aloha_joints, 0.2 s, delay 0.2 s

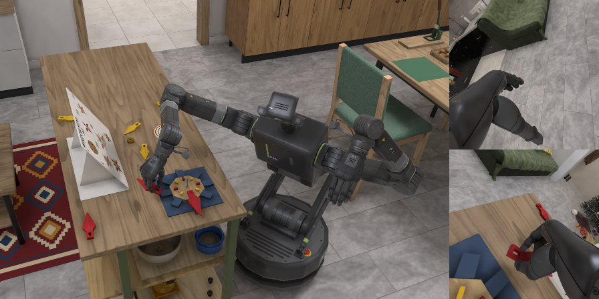R joints 150 56 -114 100 82 -71 53, 628 -310 857, 0 0 -100, 99 -16 0, 9, tips 15 28 124, 16 60 125, 7 44 65, -9 41 57, -21 41 52. L joints 163 60 -80 95 99 -111 37, 460 327 1083, 0 0 -100, -100 0 0, 96, tips 15 12 123, 21 -106 124, 4 -106 125, -13 -107 122, -28 -104 102. Torso joints 64. Base. Camera 1586 548 2103, -67 -39 -63, -54 84 5
[2.839, 1.049, -1.399, 1.661, 1.730, -1.930, 0.651, 1.00, 0.015, 0.012, 0.123, 0.021, -0.106, 0.124, 0.004, -0.106, 0.125, -0.013, -0.107, 0.122, -0.028, -0.104, 0.102, 2.623, 0.985, -1.998, 1.744, 1.434, -1.235, 0.920, 0.09, 0.015, 0.028, 0.124, 0.016, 0.060, 0.125, 0.007, 0.044, 0.065, -0.009, 0.041, 0.057, -0.021, 0.041, 0.052, 0.064, 0.000, 0.000, 0.000]

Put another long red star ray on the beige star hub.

[2.835, 1.051, -1.400, 1.664, 1.729, -1.927, 0.652, 1.00, 0.015, 0.012, 0.123, 0.021, -0.106, 0.124, 0.004, -0.106, 0.125, -0.013, -0.107, 0.122, -0.028, -0.104, 0.102, 2.536, 1.163, -1.852, 1.775, 1.857, -1.128, -0.021, 0.00, 0.019, 0.063, 0.109, 0.022, 0.028, 0.109, 0.007, 0.045, 0.063, -0.010, 0.042, 0.056, -0.021, 0.041, 0.051, 0.065, 0.000, 0.000, 0.000]
